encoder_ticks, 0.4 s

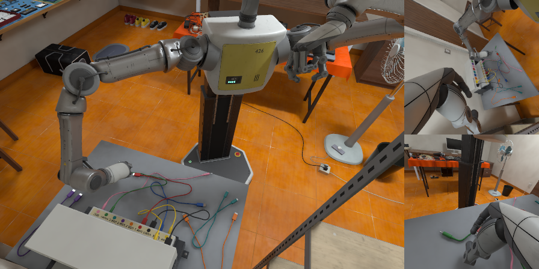R joints 57 87 -114 75 -43 77 53, 308 -578 54, -41 -18 -90, -32 95 -4, 7, tips 17 34 122, 18 68 123, 7 47 80, -11 43 71. L joints 108 67 -51 135 108 -65 -5, 443 31 566, 50 1 -86, 13 99 8, 17, tips 16 -27 122, 18 -74 123, 7 -47 80, -11 -44 71. Torso joints 773. Base. Camera 879 -369 923, -63 17 -76, 21 98 4
2698,3042,753,2897,1560,2925,2654,7,17,34,122,18,68,123,7,47,80,-11,43,71,3275,2811,1464,3583,3278,1313,1996,17,16,-27,122,18,-74,123,7,-47,80,-11,-44,71,773,0,0,2048

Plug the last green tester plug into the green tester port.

2657,3065,761,2903,1631,2893,2682,8,17,33,122,18,67,123,7,47,80,-11,43,71,3274,2811,1463,3582,3278,1312,1995,17,15,-27,122,18,-74,123,7,-47,80,-11,-44,71,773,0,0,2048
